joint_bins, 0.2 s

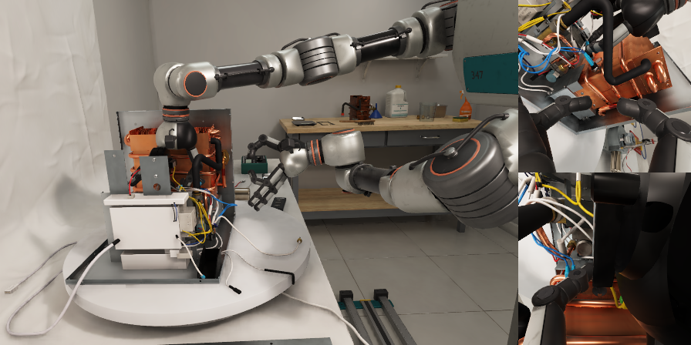R joints 76 4 -80 35 71 -82 28, 780 -186 248, 6 -4 -100, 100 4 6, 17, tips 0 -19 145, 23 99 132, 0 15 146, -23 103 129. L joints 45 -5 -93 75 -35 -67 -119, 612 -193 280, 94 -28 -20, 0 -59 81, 27, tips 0 23 129, 23 -102 130, 0 -22 131, -23 -102 129. Torso joints 842. Base. Camera 662 613 475, -9 -96 -26, -99 10 -3

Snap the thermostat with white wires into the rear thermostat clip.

128 127 128 127 128 129 128 39 128 128 128 128 128 128 128 128 127 128 128 128 128 128 128 128 128 128 128 55 128 128 128 128 128 128 128 128 128 128 128 128 128 128 128 128
